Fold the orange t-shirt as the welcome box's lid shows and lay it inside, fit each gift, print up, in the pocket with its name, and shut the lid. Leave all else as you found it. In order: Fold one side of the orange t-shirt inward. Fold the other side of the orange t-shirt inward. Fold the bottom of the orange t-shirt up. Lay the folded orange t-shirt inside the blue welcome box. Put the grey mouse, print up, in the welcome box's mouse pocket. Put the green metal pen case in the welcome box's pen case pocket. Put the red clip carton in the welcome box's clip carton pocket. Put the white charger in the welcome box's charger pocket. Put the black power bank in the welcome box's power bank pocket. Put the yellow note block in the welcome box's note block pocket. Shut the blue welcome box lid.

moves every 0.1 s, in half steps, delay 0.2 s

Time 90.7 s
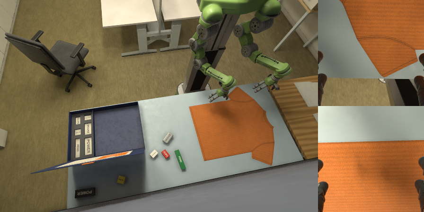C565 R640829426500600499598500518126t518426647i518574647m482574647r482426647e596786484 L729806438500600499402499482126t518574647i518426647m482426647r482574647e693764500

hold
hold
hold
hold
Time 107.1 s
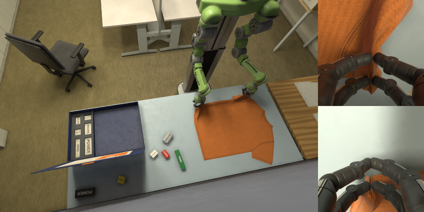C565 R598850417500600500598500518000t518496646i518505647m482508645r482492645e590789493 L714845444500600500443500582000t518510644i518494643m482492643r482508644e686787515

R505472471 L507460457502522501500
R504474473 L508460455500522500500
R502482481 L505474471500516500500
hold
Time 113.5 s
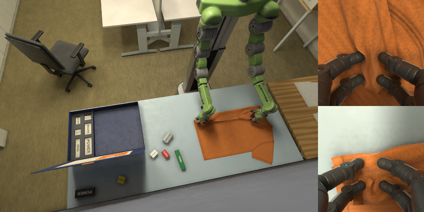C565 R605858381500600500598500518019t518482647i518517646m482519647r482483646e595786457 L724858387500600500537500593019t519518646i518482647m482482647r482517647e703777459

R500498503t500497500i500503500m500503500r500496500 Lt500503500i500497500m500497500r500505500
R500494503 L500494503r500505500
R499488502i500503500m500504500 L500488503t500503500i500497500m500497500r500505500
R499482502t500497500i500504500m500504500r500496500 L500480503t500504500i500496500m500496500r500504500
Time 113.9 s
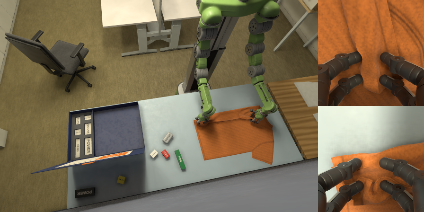C565 R605858381500600500598500518026t518479647i518521646m482522647r482480646e595786457 L724858387500600500537500593025t519521646i518479647m482479647r482522646e702777460

R499474502t500497500m500502500 L499472502r500502500
R500468503t500495500i500505500m500504500r500495500 L499468502t500505500i500495500m500495500r500503500
R499464502t500497500i500503500m500502500r500497500 L499466502t500503500r500502500
R500466503t500495500i500505500m500505500r500495500 L500464503t500505500i500495500m500495500r500504500
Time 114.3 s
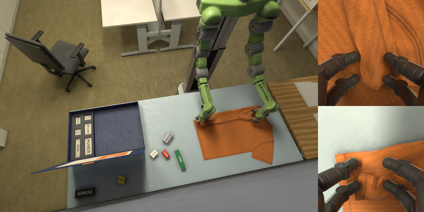C565 R605853381500600500598500518034t518475647i518525646m482525647r482475646e595785458 L724853387500600500537500593034t519525646i518475647m482475647r482526647e702777461

R500464500t500498500i500503500m500502500r500497500 L500464500t500503500
R500468500t500495500i500506500m500506500r500494500 L499468502t500505500i500495500m500495500r500505500
R499474502t500498500i500503500m500503500r500497500 L499472502t500502500i500497500m500497500r500503500
R500480503t500494500i500505500m500506500r500494500 L499478502t500505500i500495500m500495500r500505500
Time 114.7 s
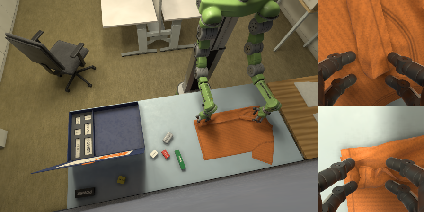C565 R605846381500600500598500518043t518471647i518530647m482529647r482471647e595784458 L724846387500600500537500593044t519530646i518470647m482470647r482530647e702777461

R500486503t500496500i500504500r500496500 L500486503
R499492502
hold
hold
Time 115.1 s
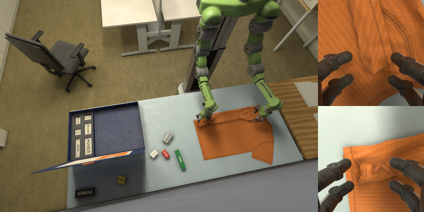C565 R605843381500600500598500518053t518465647i518534646m482535647r482466647e595784458 L724843387500600500537500593053t519535646i518466647m482466647r482534647e702776462

hold
B501500500
B506500500
L499498502 B514500500
B524501499
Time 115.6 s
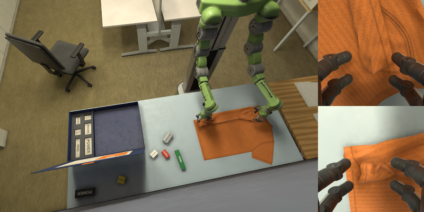C565 R605843380500600500598500518053t518465647i518535646m482535647r482465647e595784457 L724843387500600500537500593053t519535646i518466647m482465647r482535647e702776461

B533501499
B541501499
B546501499
B550501498
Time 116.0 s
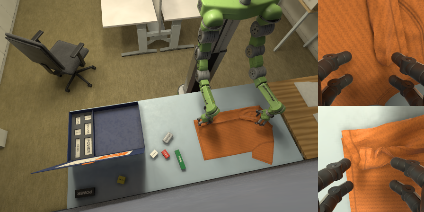C565 R607843371500600500598500518053t518465647i518535646m482535647r482465647e597784449 L726843377500600500538501593053t519535646i518466647m482465647r482535647e704776452

B551501498
B551501499
B549501499
B545501499
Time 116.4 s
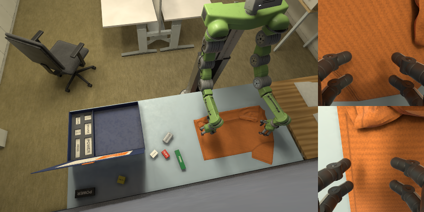C565 R611843347500600500598500517053t518465647i518535646m482535647r482465647e601784424 L730843353500600500538500592053t519535646i518466647m482465647r482535647e708776427

B539501499
B531501499
B522500499
B512500500
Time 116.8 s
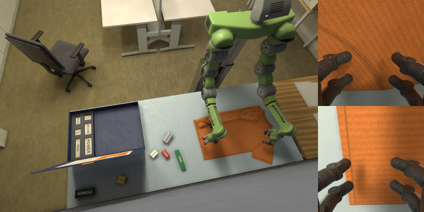C565 R613843332500600500599500517053t518465647i518535646m482535647r482465647e604784411 L733844337500600500538500592053t519535646i518466647m482465647r482535647e711776414

hold
hold
hold
hold
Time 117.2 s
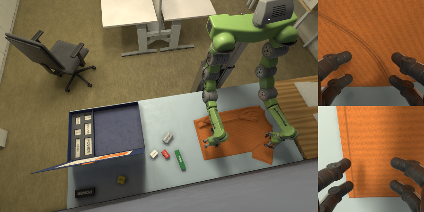C565 R614843328500600500599500517053t518465647i518535646m482535647r482465647e605784405 L733843333500600500538500592053t519535646i518466647m482465647r482535647e712776408

hold
hold
R499498502 L499498502
Re501506498 Le500506500
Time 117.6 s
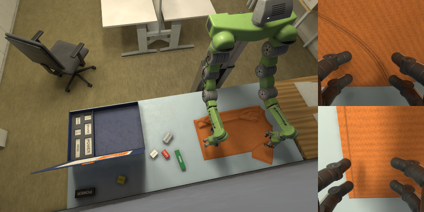C565 R614843328500600500599500517053t518465647i518535646m482535647r482465647e605784405 L733843333500600500538500592053t519535646i518466647m482465647r482535647e712776408

Re500512497 Le501514498
Re501518496 Le501518496
Re501520493 Le501520496
R500498500e502522491 Le502522494
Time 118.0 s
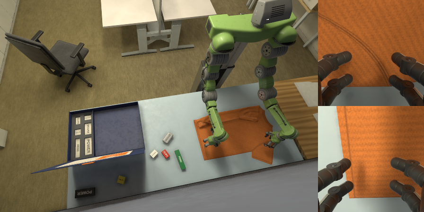C565 R614843328500600500599500517053t518465647i518535646m482535647r482465647e605786405 L733843334500600500538500592053t519535646i518466647m482465647r482535647e712779408

Re502522491 L500496500e502522494
Re502520491 Le502520494
Re501516493 Le502518494
Re501514493 Le502514494
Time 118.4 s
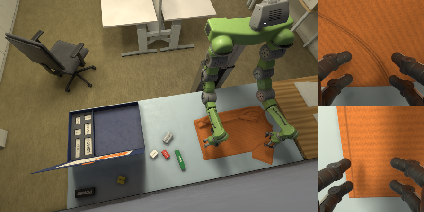C565 R614843328500600500599500517053t518465647i518535646m482535647r482465647e605791404 L733843333500600500538500592053t519535646i518466647m482465647r482535647e712784408

Re501512493 Le502510494
Re501508493 L500500503e502508494
Re501506493 Le501506496
Re501504493 Le501506496
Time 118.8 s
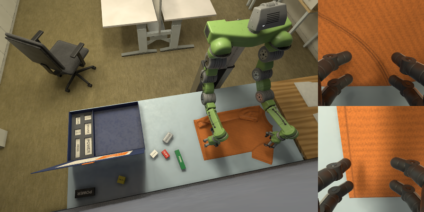C565 R614843328500600500599500517053t518465647i518535646m482535647r482465647e605794404 L733843333500600500538500592053t519535646i518466647m482465647r482535647e712787408

Re499504494 Le501504496
Re501504496 Le501502496
Re501502496 Le501502496
Re501502496 Le501502496
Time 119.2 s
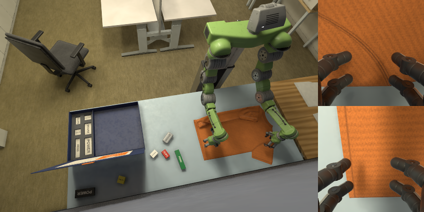C565 R614843328500600500599500517053t518465647i518535646m482535647r482465647e605795404 L733843333500600500538500592053t519535646i518466647m482465647r482535647e712788408

Re501502496 Le501502496
Re501502496 Le501502496
Re501508496 Le501510496
hold
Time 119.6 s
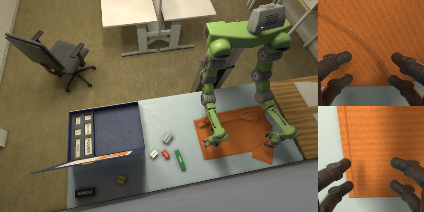C565 R614843328500600500599500517053t518465647i518535646m482535647r482465647e605795404 L733843333500600500538500592053t519535646i518466647m482465647r482535647e712788408

hold
hold
hold
hold
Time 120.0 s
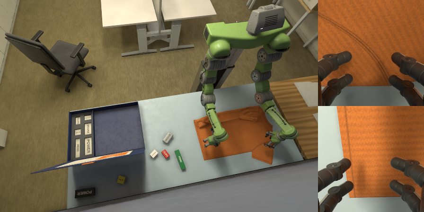C565 R614843328500600500599500517053t518465647i518535646m482535647r482465647e605796403 L733843333500600500538500592053t519535646i518466647m482465647r482535647e712790407

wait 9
R500498497t500502500i500498500m500497500r500502500 L500498500498504499500t500499500i500502500m500503500r500498500
R499498492498500499500t500506499i500491499m500491499r500509499 L498498496497508497500t500494499i500509498m500510498r500491498
R499500486497500500500t500501500i500499500m500499500r500501500 L498498493495512496500t500496500i500503500m500503500r500496500
R497502482497500500500t500508498i500489498m500489497r500511498 L497498487494516498500t500492499i500511498m500511498r500490498
R498504477496500499500t500502500i500499500m500499500r500501500 L497500485493518497500t500499501i500500501m500500501r500500501
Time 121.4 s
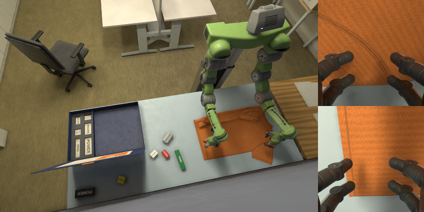C565 R614843326500600499599500517045t518469646i518530646m482530646r482470646e605796402 L733843332501600498543501590044t519531646i518471646m482471646r482529646e712790407

R497502475494500498500t500504499i500494499m500493499r500506499 L498500483491520495500t500496500i500506499m500506499r500494500
R497504475t500499501i500503501m500503501r500497501 L499500482491522495500t500501501i500497501m500496501r500503501
R496504473494500501500t500499501 L499500479491524495500
R497506475493500499500 L499502479489524494500
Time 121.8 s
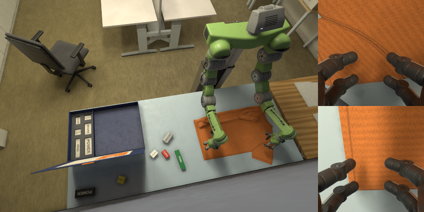C565 R614844321501600497599499517037t518473646i518526646m482525646r482474646e605795399 L733843328503600492556505583036t519527646i518475646m482475646r482526646e711791407

R497506475 L499502479489524494500
R497506475496498499500 L499502479491522492500i500499500
R499508476494498501500 L499502476489522494500
R499510476493500499500 L499504476491522495500
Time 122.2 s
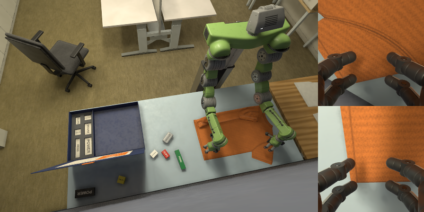C565 R613845315501600494598500517042t518471647i518529646m482529646r482471646e605795396 L733844324505599486568507573041t519529647i518472647m482471647r482529646e711791407

R498510477493500499500 L500504477491524495500
R499510479494500498500 L499504476491524495500
R499510479496500499500 L500506477489524494500
R498510477496500499500 L500504474489522494500
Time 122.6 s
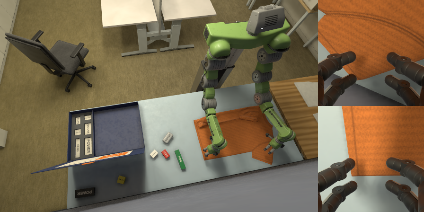C565 R613848309502599490598500518042t518471647i518529646m482529646r482471646e605794393 L733845317506597478581508559041t519529647i518471647m482471647r482529646e711791406

R499510479496500499500 L500506474491522495500
R500512477494500501500 L500504472491522492500
R500514474494500501500 L503508471491522492500
R500516477496500499500 L502512466489522491500
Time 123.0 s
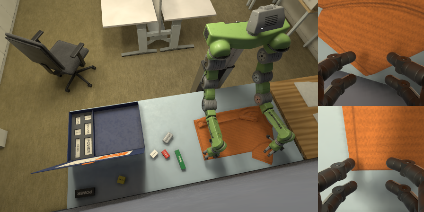C565 R613850305503599488598500518042t518471647i518529646m482529646r482471646e605793390 L733846312506596472588508546041t519529647i518471647m482471647r482529646e711791405

R499518479496500499500 L502516463489522491500
R501520483496500499500 L502522463490522490500
R500520487494500498500 L501528467490520490500
R499520494 L500530477490518490500
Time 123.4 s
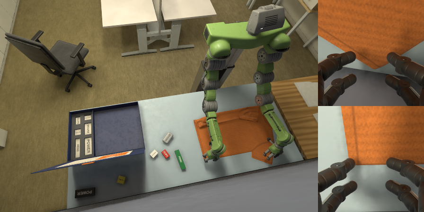C565 R613855299503599485598500518042t518471647i518529646m482529646r482471646e605790386 L734850303507593464596504529041t519529647i518471647m482471647r482529646e712789401

R498516499 L500530490492516491500
R500512503 L500526497
R499510504 L500524503
L500514503
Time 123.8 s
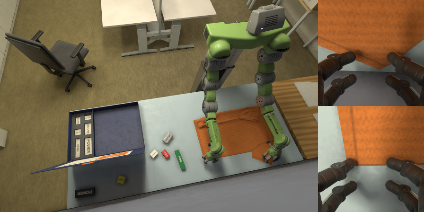C565 R613859298503599483598500518042t518471647i518529646m482529646r482471646e605791386 L734857299508591459598500518041t519529647i518471647m482471647r482529646e712788400

hold
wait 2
R503502503t500502500i500497500m500497500r500503500 Lt500498500i500502500m500503500r500498500
R505502504t500509498i500488497m500488497r500512497 Lt500492498i500510498m500510498r500491498
R506502505t500518494i500475492m500476492r500525492 Lt500484495i500521494m500521493r500479494
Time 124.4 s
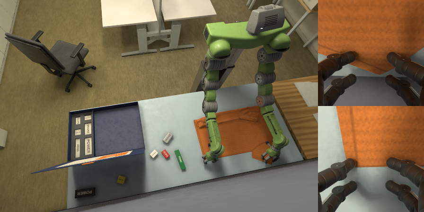C565 R613859298503598483598500518042t518471647i518529646m482529646r482471646e605791386 L734858299508591458598500518041t519529647i518471646m482471647r482529646e712788399

Rt500526490i500465485m500466485r500535485 Lt500477492i500531488m500531487r500469488
R505498504t500521491i500472487m500472487r500528487 Lt500479492i500528488m500528488r500472488
R506496502t500509498i500490497m500489497r500511497 Lt500489497i500514495m500514496r500486495
Rt500503501i500499502m500495500r500505500 Lt500497501i500502502m500505501r500495501
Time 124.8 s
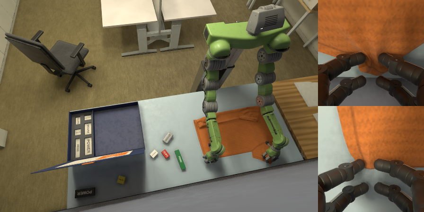C565 R614860298503599483598500518000t518490641i518506639m482507639r482494639e605791386 L734859299508591459598500518006t519512642i518491641m482491640r482509641e712788399

R505498504t500489506i500514508m500512507r500488507 Lt500499501i500500503m500503501r500497501
R505498504i500515507m500512506r500487506 Lt500501501i500497503m500499501r500500501
R505498504t500494503i500510505m500509504r500491504 Lt500505503i500492504m500494503r500505503
R505500504t500498501i500504502 Lt500507503i500489505m500490504r500509504
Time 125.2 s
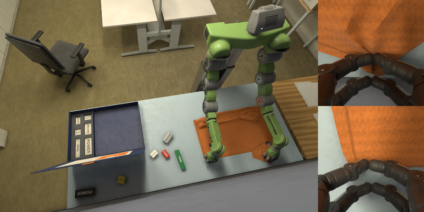C565 R615860298503598483598500518007t518487645i518510644m482511644r482490644e606791386 L734859299508591459598500518000t519509643i518495642m482494642r482507643e712788399

R505500504t500501501i500500501m500498500r500502500 Lt500505502i500493503m500493503r500506503
R505500504t500503499i500496499m500494498r500506498 Lt500502502i500494503
R505500504t500511496i500485494m500483494r500517493 Lt500499501i500499502m500501501r500498501
R506500502t500519491i500473486m500473486r500528486 Lt500497499i500505499m500506498r500494498
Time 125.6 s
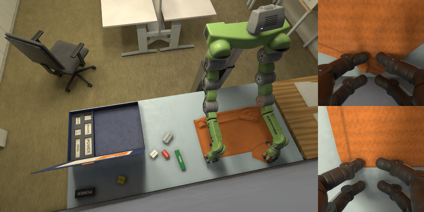C565 R616859298503598483598500518014t518484646i518514646m482516646r482484647e606791386 L734858299508591459598500518010t519514646i518488645m482486646r482514646e712788399

R504500501t500523488i500469481m500469481r500531481 Lt500488495i500517493m500518493r500481492
R504500501t500521488i500471481m500472482r500528482 Lt500481490i500528484m500528485r500472484
R503498503t500521489i500472482m500473483r500527483 Lt500482491i500525485m500525486r500475486
R502498504t500520489i500472483m500474484r500526484 Lt500485493i500521488m500521488r500479488
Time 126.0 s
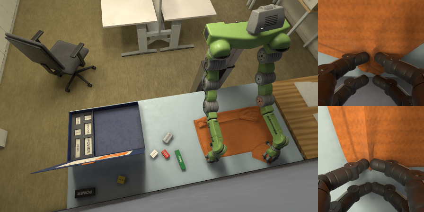C565 R617860299503599483598500518000t518491644i518506643m482505643r482496642e607791386 L734859299508591459598500518000t519508644i518494644m482494644r482505644e712788399

Rt500519490i500473484m500475485r500525485 Lt500489495i500516492m500519490r500481490
Ri500474485m500475486r500524486 Lt500489495i500515493m500517492r500483492
Rt500521488i500471481m500472482r500527482 Lt500486493i500519490m500520489r500479489
Rt500523486i500468478m500469479r500530479 Lt500477487i500530480m500532479r500468479
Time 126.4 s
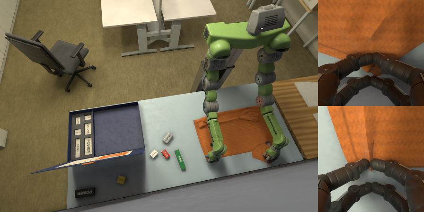C565 R617859299503598483598500518000t518491644i518506644m482505643r482496643e607791386 L734859299508591459598500518000t519507644i518497643m482495644r482504644e712788399

Rt500524486i500467478r500531479 Lt500476486i500531478m500533477r500467477
Lt500476485i500532477m500534476r500467476
hold
Ri500467477m500468478
hold
hold
Rr500531478
hold
L499496502
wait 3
R499490504 L499478507
R498480506497500500500 L498458512
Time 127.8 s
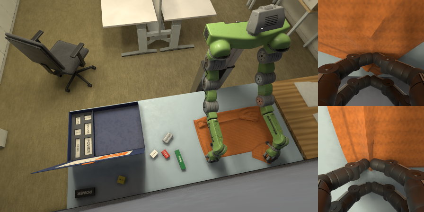C565 R617859299503599483598500518000t518491644i518506644m482505643r482496643e607791386 L734858299508591459598500518000t519506644i518497643m482495644r482504644e712788399

R498478506 L497454513
R498480509497500500500 L497462516
R499482507 L497468516t500503502i500496504m500497503r500503503
R498484509497500500500 L499470517t500500502i500498504m500499503r500500503
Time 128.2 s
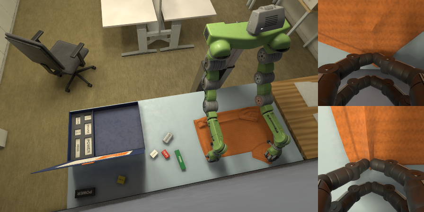C565 R617856300503598482598500518000t518492644i518506644m482505643r482496643e606792389 L734851301508591458598500518000t519506644i518497643m482495644r482504644e711790403

R498484509 L496468520i500500502m500501502
R498482512496500499500 L495466522t500496500m500503500
R499480514 L494464526t500490495i500514493m500514493r500486493
R496484515496500499500 L495470525t500495498i500507497m500507497r500493497
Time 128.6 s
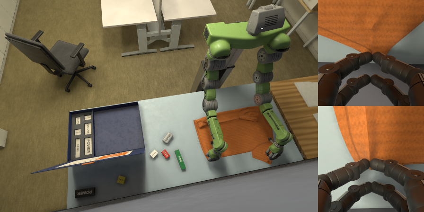C565 R617853301503598480598500518000t518492644i518506644m482505643r482496643e606794391 L733845304508591458598500518000t519508647i518495647m482493647r482507647e710793406

L499482514502500501500i500506498
R499498504500500500500
L500500500t500496498m500505498
Li500505498r500495498
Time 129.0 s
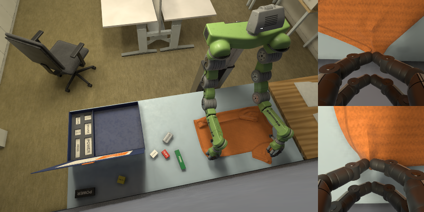C565 R616850303504597477598500518000t518492644i518506644m482505643r482496643e606795394 L733840308508591459598500518000t519507647i518495646m482494647r482506647e710793408

Lt500497498
hold
hold
L500500500m500505498
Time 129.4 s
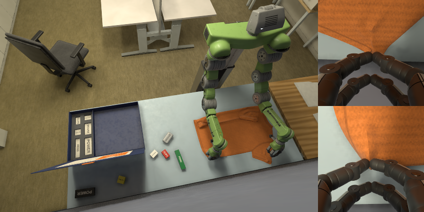C565 R617851303504597478598500518000t518492644i518506644m482505643r482496643e606795394 L733840308508591459598500518000t519508647i518495647m482494647r482506647e710793408

L500504497t500497499i500503498m500503498r500497498
L499506494502500501500t500502499i500496499m500497499r500503499
L498508493t500502500i500494501m500496500r500504500
L498508493503500500500t500508500i500489501m500491500r500510500
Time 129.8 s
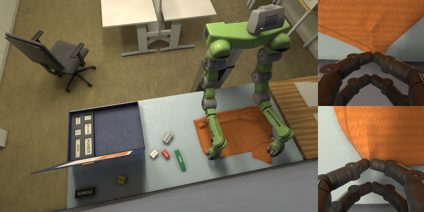C565 R617851303504597478598500518000t518492644i518506644m482505643r482496643e606795394 L733841307507591459598500518000t519508647i518495646m482493646r482506647e710793407

L498512493t500504501i500494501m500495501r500506501
L499512492503500500500t500507500i500492500m500492500r500509500
L498512493t500502500i500497500m500497500r500503500
L498512493502500501500t500507500i500492500m500492500r500507500
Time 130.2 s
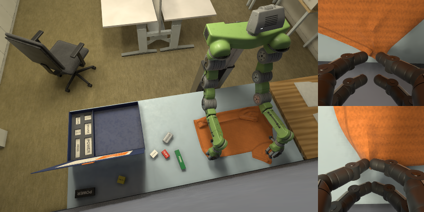C565 R617851303504597478598500518000t518492644i518506644m482505643r482496643e606795394 L732844305507592461598500518012t519514647i518486647m482486647r482514647e710791405

L499514494502500501500t500502500i500497500m500497500r500502500
L499514494503500500500t500507500i500493500m500493500r500507500
L499512494t500502500i500498500m500498500r500502500
L498512496503500500500t500507500i500493500m500493500r500507500
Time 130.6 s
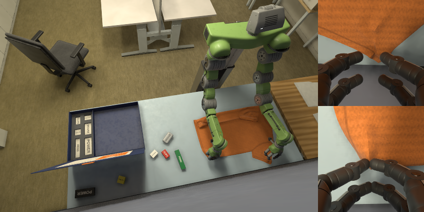C565 R617851303504597478598500518000t518492644i518506644m482505643r482496643e606795394 L732847303507593463598500518023t519520647i518480647m482480647r482520647e711789402

L500512497t500502500i500498500m500498500r500502500
L498514499502500501500t500507500i500493500m500493500r500507500
L500514500502500501500t500502500i500498500m500498500r500502500
L500514500503500500500t500506500i500493500m500493500r500507500
